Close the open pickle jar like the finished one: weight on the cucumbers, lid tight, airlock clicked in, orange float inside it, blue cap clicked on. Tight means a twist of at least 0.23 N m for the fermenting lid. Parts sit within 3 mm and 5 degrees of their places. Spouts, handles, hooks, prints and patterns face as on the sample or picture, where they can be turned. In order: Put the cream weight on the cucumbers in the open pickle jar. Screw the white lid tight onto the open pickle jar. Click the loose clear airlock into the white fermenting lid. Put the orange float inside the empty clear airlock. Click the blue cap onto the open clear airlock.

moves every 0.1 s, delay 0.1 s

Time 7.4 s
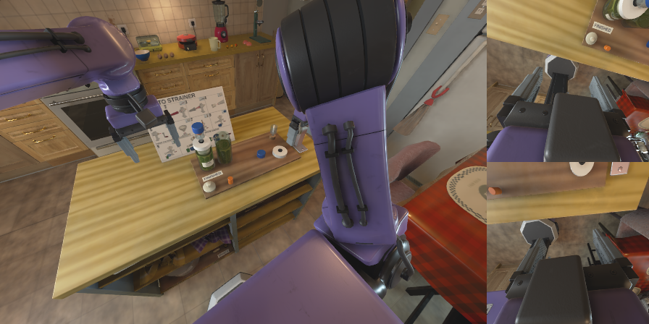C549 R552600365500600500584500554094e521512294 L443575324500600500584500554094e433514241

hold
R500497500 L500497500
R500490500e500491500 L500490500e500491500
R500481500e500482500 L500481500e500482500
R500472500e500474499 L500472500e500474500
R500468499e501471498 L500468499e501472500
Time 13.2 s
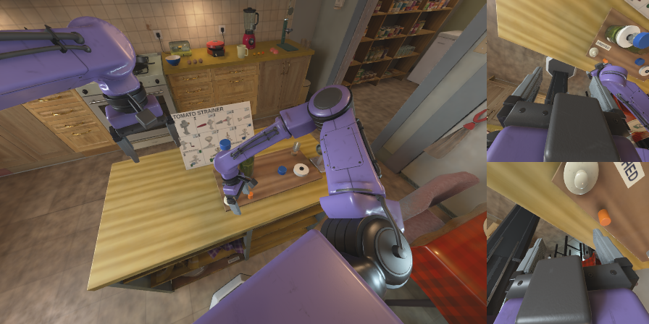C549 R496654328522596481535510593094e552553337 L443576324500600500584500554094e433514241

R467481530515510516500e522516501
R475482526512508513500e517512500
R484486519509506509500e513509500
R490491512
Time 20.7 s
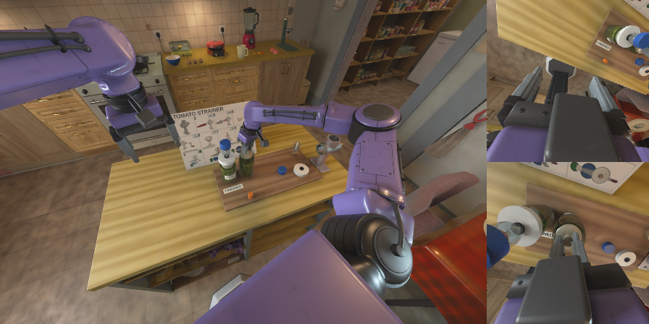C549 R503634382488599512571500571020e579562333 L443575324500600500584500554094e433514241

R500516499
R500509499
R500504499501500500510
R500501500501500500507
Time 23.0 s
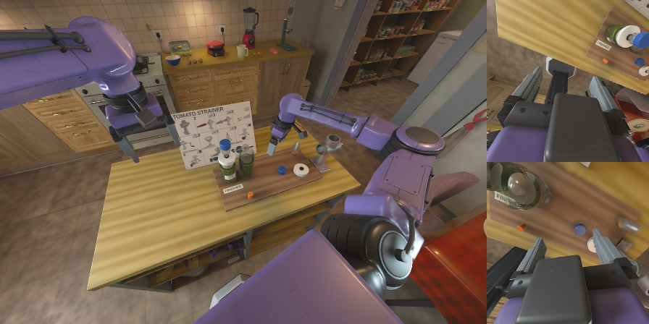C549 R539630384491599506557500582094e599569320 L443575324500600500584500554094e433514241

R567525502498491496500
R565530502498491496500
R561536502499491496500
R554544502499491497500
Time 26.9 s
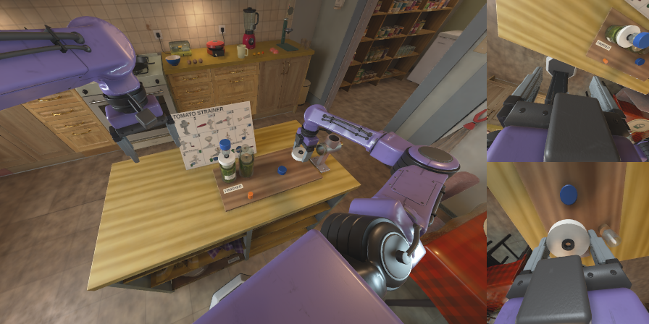C549 R566640384500600500464500593076e607576311 L443575324500600500584500554094e433514241

R437475495500436500500
R434483495500436500500e475483527
R432487495500436500500e471483527
R431489494500435501500
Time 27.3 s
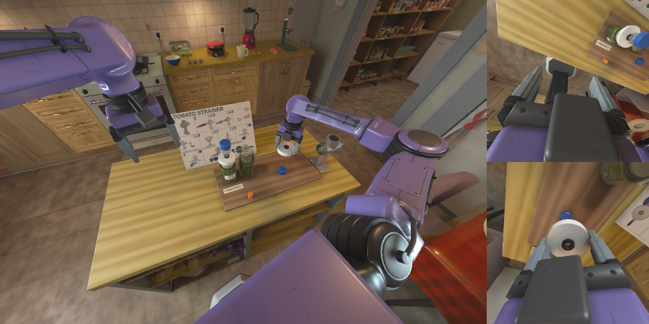C549 R546632383501600500410501545076e601569318 L443575324500600500584500554094e433514241

R431489494500435501500
R432490494500435501500
R435490495500436501500
R440491495500438500500
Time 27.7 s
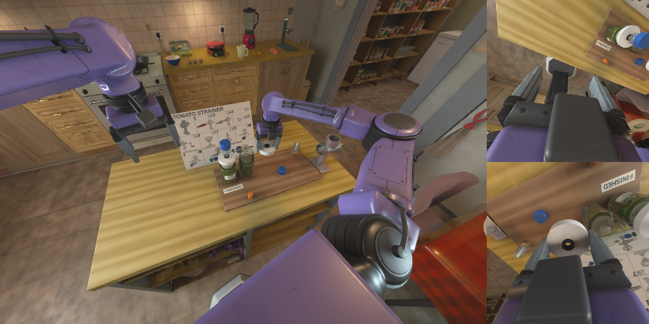C549 R523629381501600500404500472076e589564327 L443576324500600500584500554094e433514241

R451492496500447501500
R464494496500459501500
R480496498500475501500e487502506
R491498499
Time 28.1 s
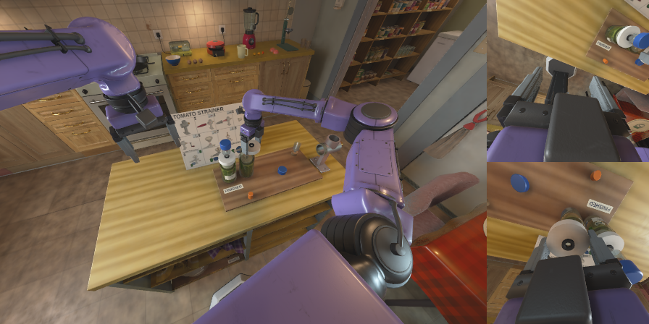C549 R507626380500600500436500423076e578561333 L444576324500600500584500554094e434514241

hold
hold
hold
hold
R497506502
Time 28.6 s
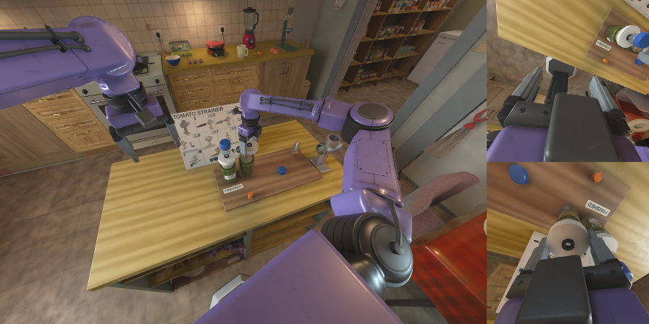C549 R506626380500600500441500419076e576562334 L443575324500600500584500554094e433514241

R494511505
R492515506
R492516507
R495518504
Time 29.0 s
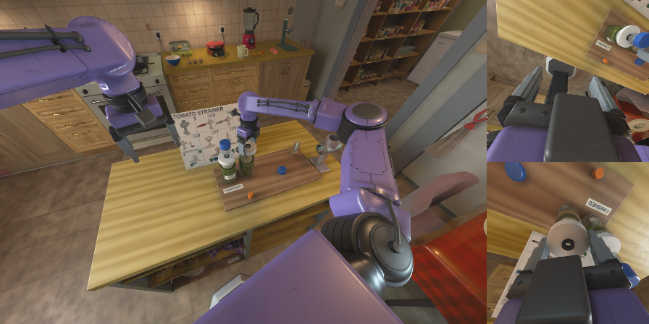C549 R504629381500600500441500420076e574562335 L443575324500600500584500554094e433514241

R497520502
R499519500
R500518500500503500500
R500512500500523500500
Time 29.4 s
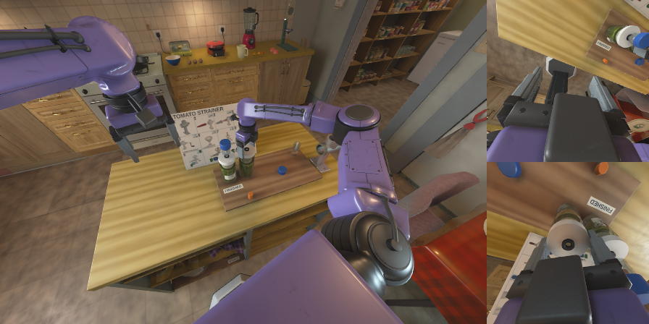C549 R503636382500600500440500420076e571564336 L443575324500600500584500554094e433514241

R500508500500545500500e499499500
R500508500500563500500
R500507500500571500500
R500507500500573500500
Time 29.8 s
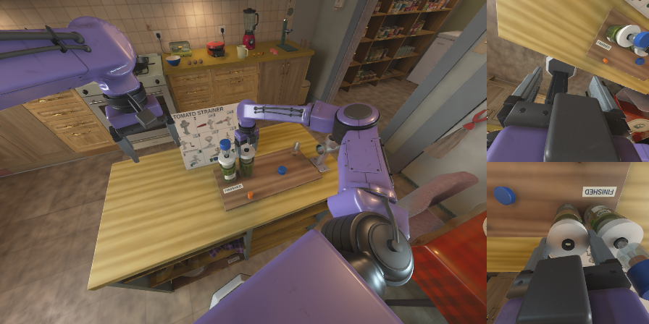C549 R503636383500600500410500457076e571563337 L443575325500600500584500554094e433514242

R500507500500574500500e498492499
R500507500500574500500
R500507500500574500500
R500507500500574500500
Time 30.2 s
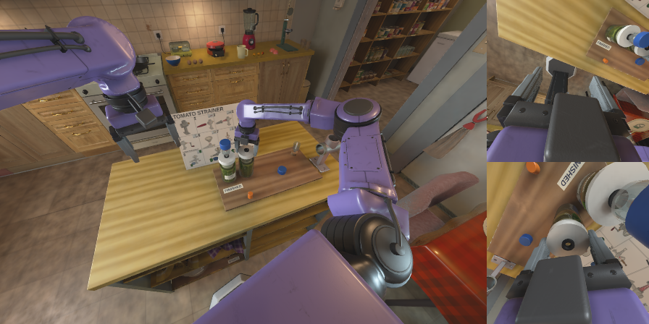C549 R503636383500600500408500538076e569560337 L443575324500600500584500554094e433514242

R500507500500574500500e495490499
R500507500500574500500e495490499
R500506500500574500500e494490499
R500506500500574500500
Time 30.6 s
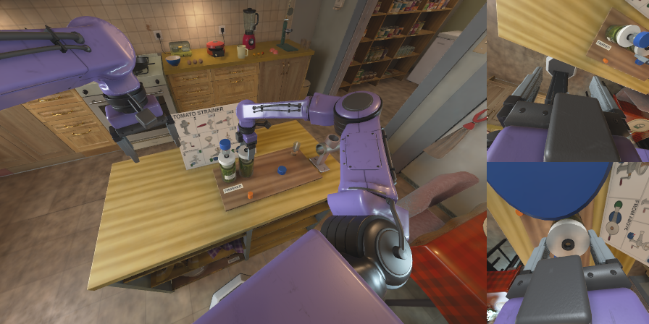C549 R503636383500600500467500594076e568556336 L443575324500600500584500554094e433514242

R500506500500574500500
R499506500500574500500e490486498
R499506500500574500500
R500506501500574500500
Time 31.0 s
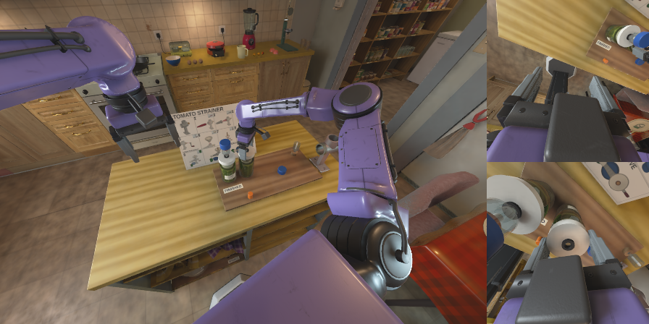C549 R503637382500600500548500588076e565551335 L443575324500600500584500554094e433514242

R500506501500573500500e487484496
R500506501500574500500e486484496
R500505501500574500500e485484495
R500505501500574500500e482483495
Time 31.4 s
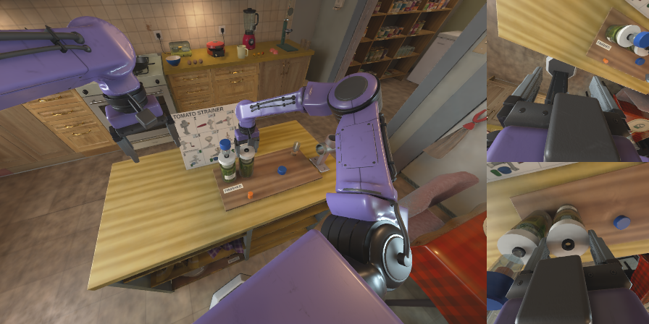C549 R503637383500600500597500523076e561545334 L443575325500600500584500554094e433514242

R500505501500574500500e480483494
R500505501500574500500e478483493
R500505501500574500500e476484493
R500505501500574500500e475484492
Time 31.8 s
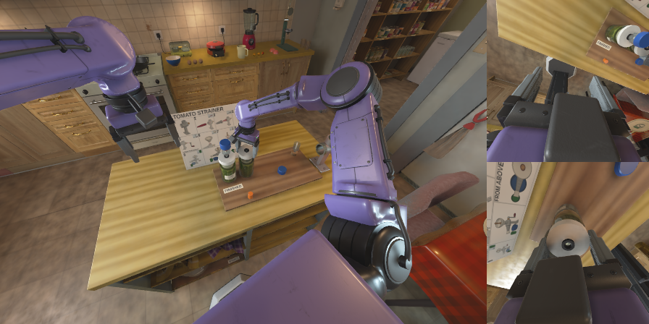C549 R503637382500600500582500443076e554539332 L443575324500600500584500554094e433514242

R500505501500570500500e475486492
R500504501500551500500e481490494
R500504501500528500515e489495497
R500504501500511500500e496499499
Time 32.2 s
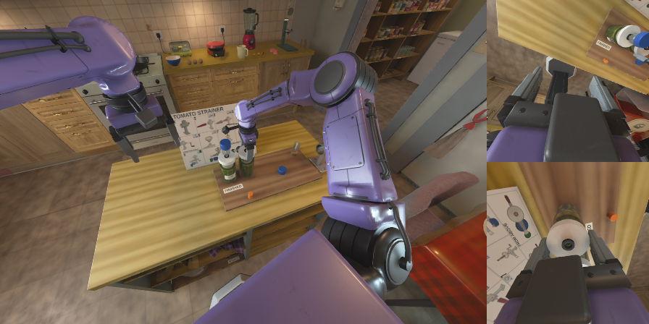C549 R503637382500600500526500403076e547535330 L443575324500600500584500554094e433514242

hold
R500501500
hold
hold
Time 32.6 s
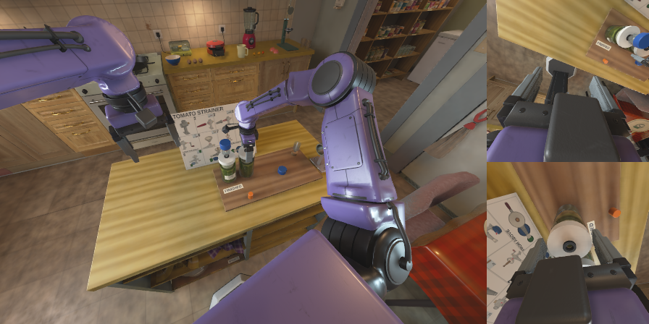C549 R503638382500600500520500402091e546534328 L443575324500600500584500554094e433514241

hold
R500493500500477500500
R500487500500453500500e520503502
R500482500500435500500e528506503
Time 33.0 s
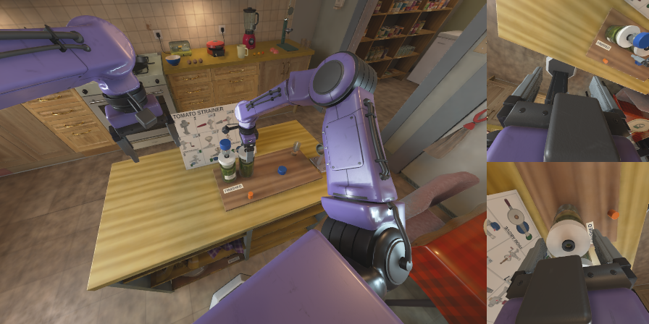C549 R503637382500600500532500405091e546534329 L443575324500600500584500554094e433514241

R501482499500429500500e529509504
R501487499500428500500e527513505
R501492500500427500500e524516506
R500497500500427500500e521518507
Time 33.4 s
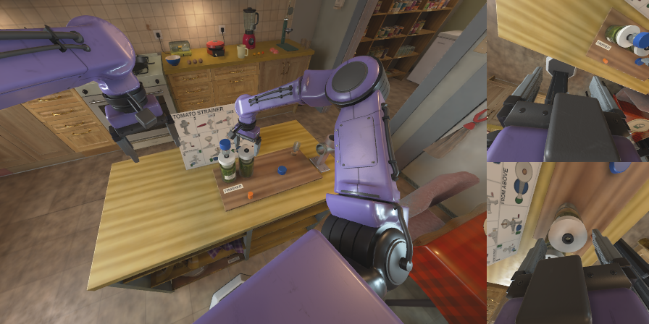C549 R503631382500600500590500457091e555537330 L443575324500600500584500554094e433514241

R500499500500427500500
R500500500500427500500e517519506
R500500500500427500500
R500500500500427500500
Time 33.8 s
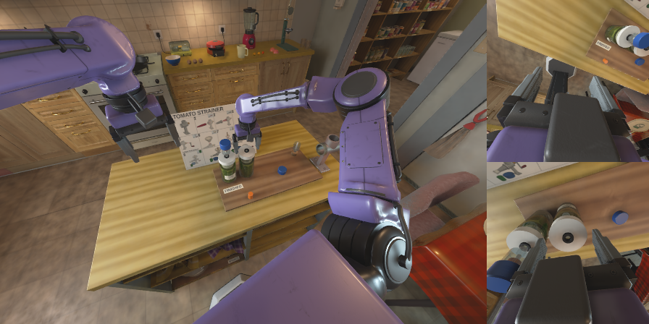C549 R503631382500600500592500539091e562542332 L443575324500600500584500554094e433514241

R500500500500427500500e513519505
R500504500500427500500
R500508500500428500500
R500512500500428500500e507521505
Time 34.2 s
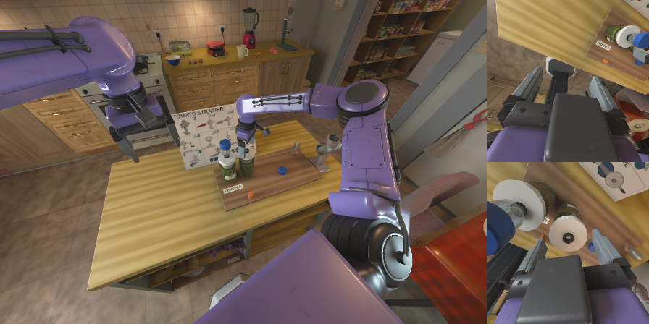C549 R503632382500600500533500594091e566549334 L443576324500600500584500554094e433514241

R500514500500431500500
R500513500500450500500
R500510500
R500505499500490500500
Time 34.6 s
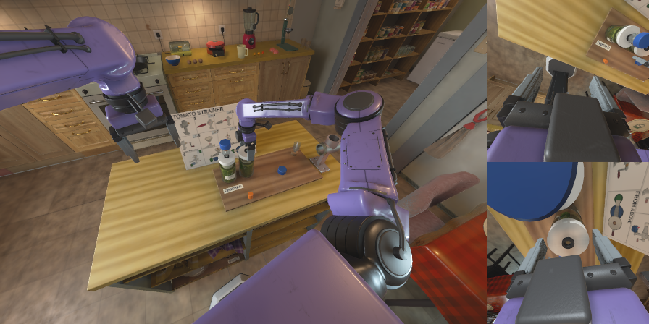C549 R503636382500600500464501593091e568555335 L443576324500600500584500554094e433514241

R500502499501497501460
R500500499501499501460
R500500500500500500460
R500500500500501500490
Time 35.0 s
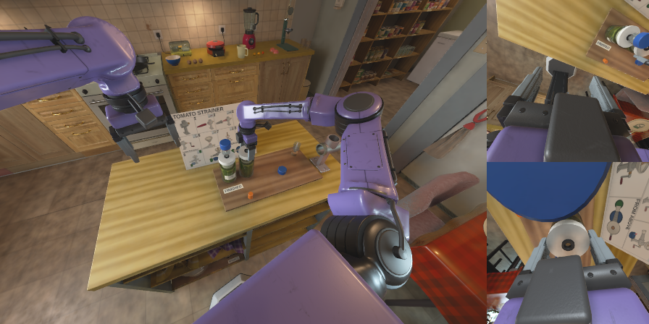C549 R503637382500600500459500591077e569556335 L443575324500600500584500554094e433514241

R500500500500504500490
R500504500500524500490
R500508501500546500500e494495500
R500512501500563500500e491495501
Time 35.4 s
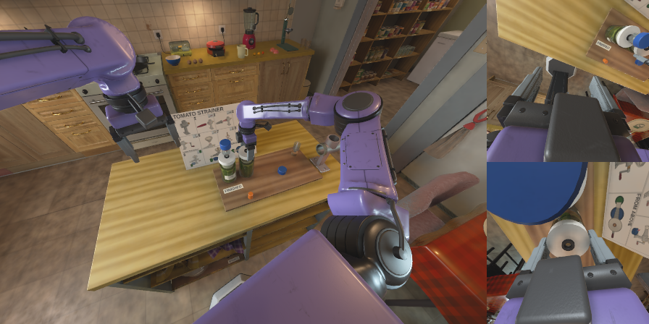C549 R503637382500600500471500596077e568556336 L443575324500600500584500554094e433514241

R500516502500570500500e490495501
R500520503500573500500e487493501
R500523503500574500500e485492501
R501521503499574500500e483491501
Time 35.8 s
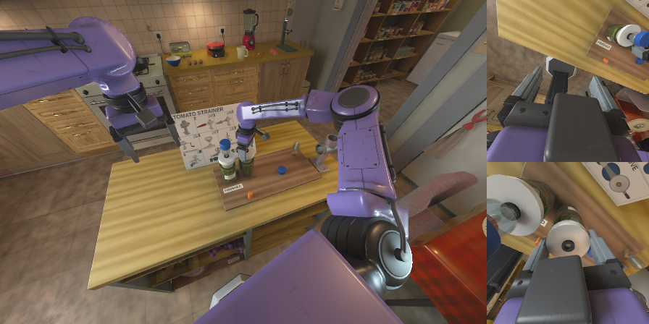C549 R503638383499600500547500588078e565553337 L443575325500600500584500554094e433514243

R501517503499573500500e484489499
R501514502499573499500e483487498
R501513502499574500500e482487498
R501513502499574500500e481486497
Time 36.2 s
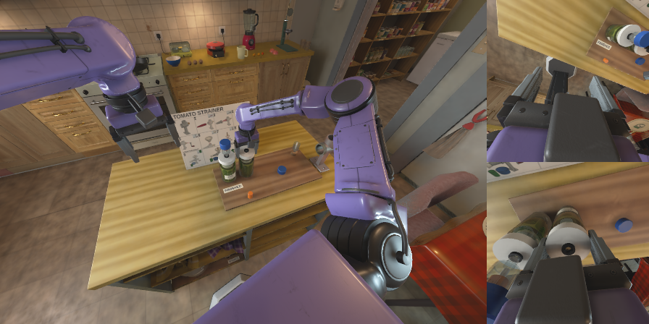C549 R503640384500600501597500524077e560548336 L443575325500600500584500554094e433514243

R501513502499570500500e480488497
R500513502499551500500e485493498
hold
hold
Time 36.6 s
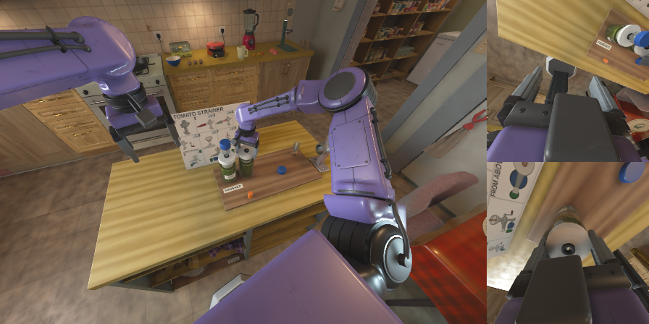C549 R503640384500600501590500456077e555542334 L443575325500600500584500554094e433514243

hold
hold
hold
R500506501
R500502499
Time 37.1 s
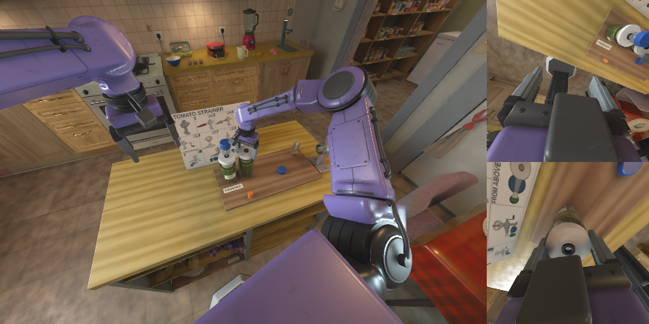C549 R503640384500600501588500452077e554542334 L443575325500600500584500554094e433514243

R500500499499502500500
R500500499499502500514
hold
hold
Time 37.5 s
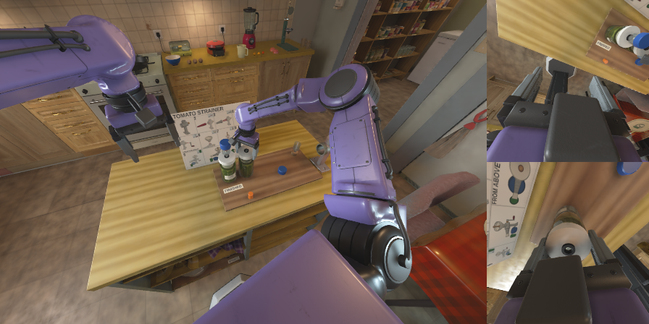C549 R503640382500600500587500451090e554541332 L443575324500600500584500554094e433514241

R500500499
R500498499
R500488500
R500477500
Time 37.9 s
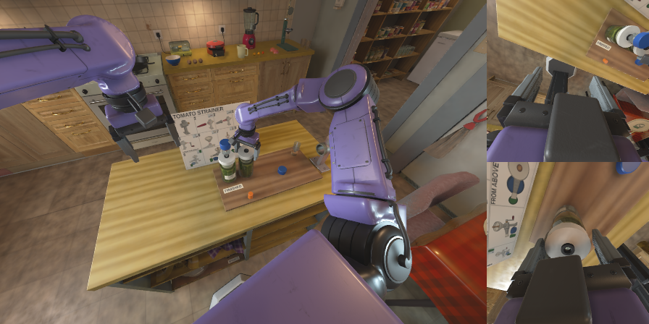C549 R503640382500600500587500450091e554541332 L443575324500600500584500554094e433514241

R501469501
R505469504500499500500
R514476514500497500500e513499498
R525485526500496500500
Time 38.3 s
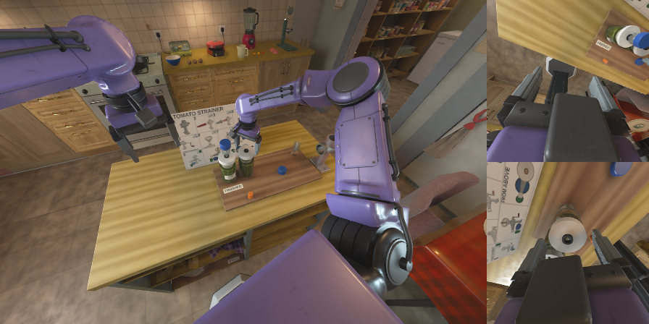C549 R504630383500600500587500451091e556537330 L443575324500600500584500554094e433514241

R536497538500495500500
R543505545500494500473
R548511547500494500500
R550513545500494499500e509530511
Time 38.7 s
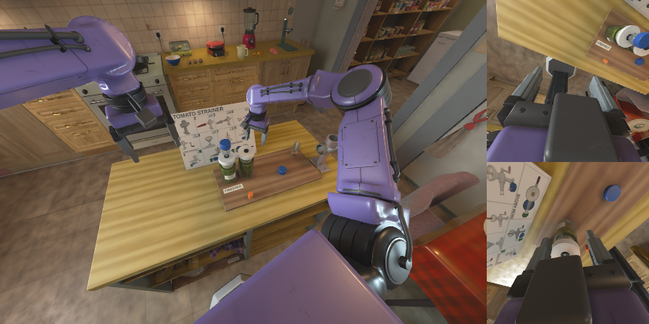C549 R515629395500600500590500456064e560541331 L443575324500600500584500554094e433514241

R553514541501494500500
R556515537501493499500
R560516531501493500500
R563516525501493500500
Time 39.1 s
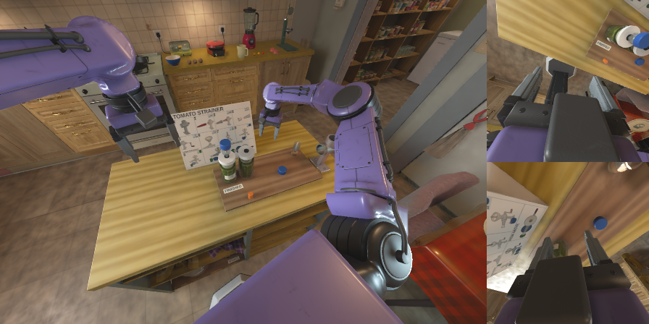C549 R533633408500600500593500463064e564551335 L443575324500600500584500554094e433514241

R565515518500494500500
R565515513500494499500
R566516509500494499500
R565518507501494499500
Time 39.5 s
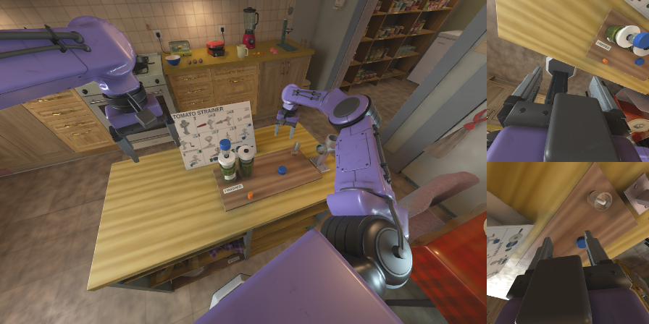C549 R554639415500600499595500470064e568558336 L443575324500600500584500554094e433514241

R557521505501494500500
R546523504501494500500
R530524502500495500500
R515522502500496499500
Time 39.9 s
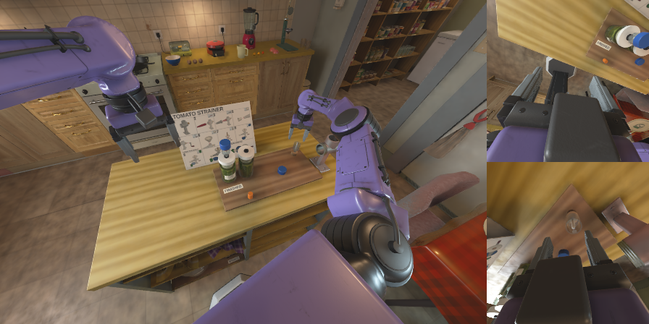C549 R572646416499600500597501477064e572566336 L443575324500600500584500554094e433514241

R505515500500497499500
hold
R499502500
hold
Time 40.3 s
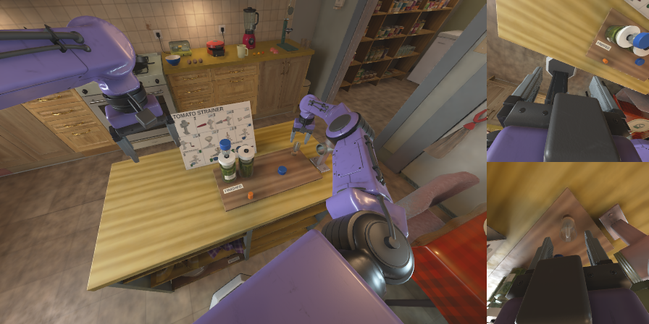C549 R575651417500600500598500480064e572570337 L443575324500600500584500554094e433514241

hold
R500500500
R500504500
R500511500
R500519501
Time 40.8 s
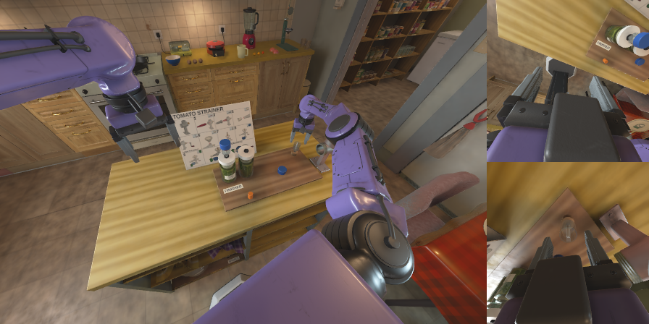C549 R575651417500600500598500480064e571571337 L443575324500600500584500554094e433514241

R501526501
R501527501
R500523501
R500516501
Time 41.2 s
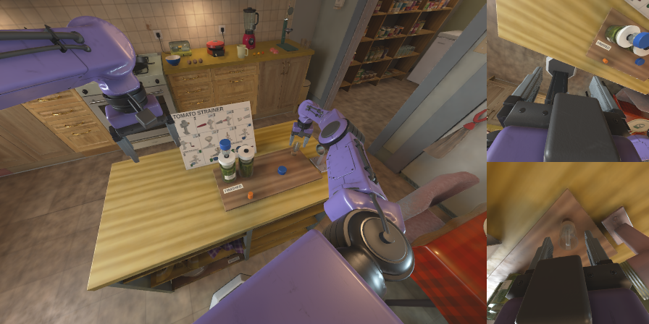C549 R575657417500600500598500480064e568577338 L443575324500600500584500554094e433514241

hold
R500503500500500500460
R500500500500500500460
R500499500500500500460
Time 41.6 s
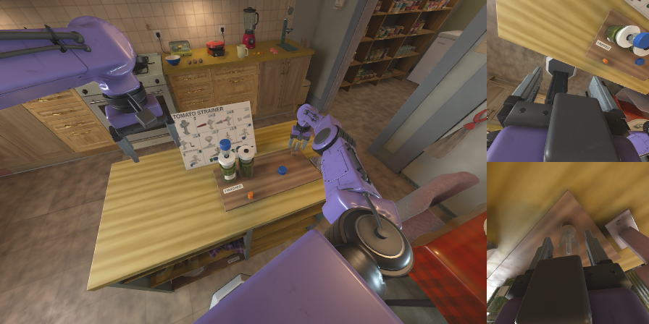C549 R575662417500600500598500480063e566582338 L443575324500600500584500554094e433514241

R500499500501500500463
hold
hold
hold
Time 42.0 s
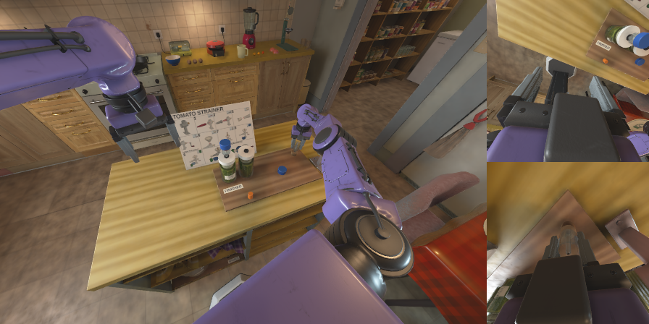C549 R575662417500600500598500480038e566581338 L443575324500600500584500554094e433514241

hold
hold
hold
R500487500
R499475499
